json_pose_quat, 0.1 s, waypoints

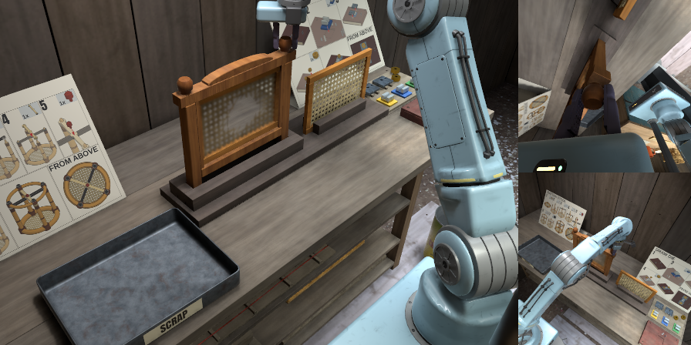R 626 -139 309, 0 1 -100, -71 -70 0, 28. Base. Camera -98 618 779, 58 -52 -63, -67 -74 0
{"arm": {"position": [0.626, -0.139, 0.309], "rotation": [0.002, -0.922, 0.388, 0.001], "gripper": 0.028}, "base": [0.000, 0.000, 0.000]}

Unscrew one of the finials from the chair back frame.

{"arm": {"position": [0.627, -0.138, 0.311], "rotation": [0.006, -0.920, 0.391, 0.000], "gripper": 0.000}, "base": [0.001, 0.000, 0.000]}
